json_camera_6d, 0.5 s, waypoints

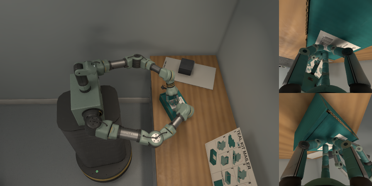R 290 121 1633, -3 4 100, -54 -84 2, 10, tips 0 -12 146, 12 6 146, -11 7 146. L 262 75 1664, 25 83 50, 29 -55 78, 12, tips 0 14 147, 12 -7 147, -12 -7 146. Base. Camera 2356, 0 -57 -82
{"right": {"position": [0.290, 0.121, 1.633], "rotation": [-0.844, 0.534, -0.043, -0.535, -0.845, 0.021], "gripper": 0.010, "thumb": [0.000, -0.012, 0.146], "index": [0.012, 0.006, 0.146], "middle": [-0.011, 0.007, 0.146]}, "left": {"position": [0.262, 0.075, 1.664], "rotation": [-0.925, 0.050, 0.376, 0.288, -0.551, 0.783], "gripper": 0.012, "thumb": [0.000, 0.014, 0.147], "index": [0.012, -0.007, 0.147], "middle": [-0.012, -0.007, 0.146]}, "base": [0.000, 0.000, 0.000]}

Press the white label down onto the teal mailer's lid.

{"right": {"position": [0.291, 0.124, 1.637], "rotation": [-0.850, 0.526, -0.041, -0.527, -0.849, 0.032], "gripper": 0.019, "thumb": [0.000, -0.025, 0.150], "index": [0.012, 0.007, 0.147], "middle": [-0.012, 0.007, 0.147]}, "left": {"position": [0.233, 0.086, 1.661], "rotation": [-0.927, 0.039, 0.374, 0.293, -0.548, 0.784], "gripper": 0.013, "thumb": [0.000, 0.016, 0.147], "index": [0.012, -0.007, 0.147], "middle": [-0.012, -0.007, 0.146]}, "base": [0.000, 0.000, 0.000]}
